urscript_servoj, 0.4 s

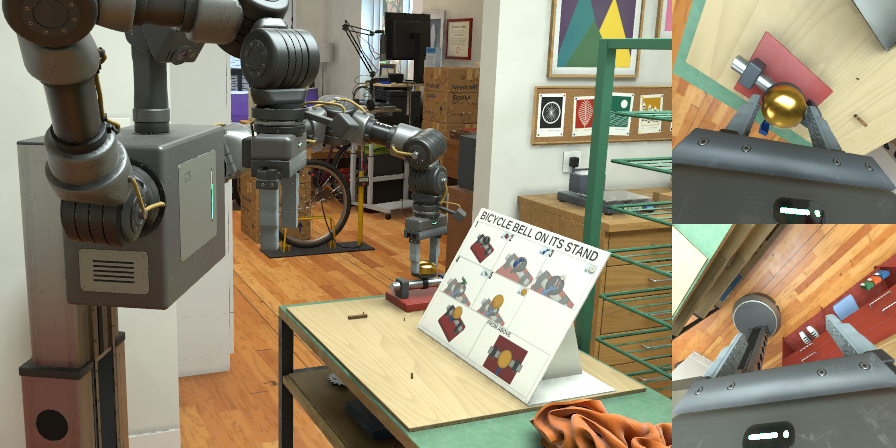R joints -4 141 23 118 -71 50 140, 367 -407 1253, 0 0 -100, 0 -100 0, 110. L joints 111 55 -125 83 -74 14 -99, 528 515 966, 0 0 -100, -57 -82 0, 64. Torso joints 751. Base. Camera 570 -1373 1477, -13 97 -22, 99 14 2
servoj([-0.0742, 2.4636, 0.4058, 2.0630, -1.2364, 0.8771, 2.4518]) # right
rq_move(0) # right
servoj([1.9332, 0.9587, -2.1777, 1.4401, -1.2915, 0.2442, -1.7198]) # left
rq_move(106) # left
set_torso([0.751])
set_base([0.000, 0.000, 0.0000])

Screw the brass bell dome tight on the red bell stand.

servoj([-0.0751, 2.4626, 0.4058, 2.0641, -1.2357, 0.8755, 2.4530]) # right
servoj([1.8852, 0.9751, -2.0860, 1.4308, -1.3413, 0.2076, -0.8538]) # left
set_base([0.000, 0.000, -0.0003])
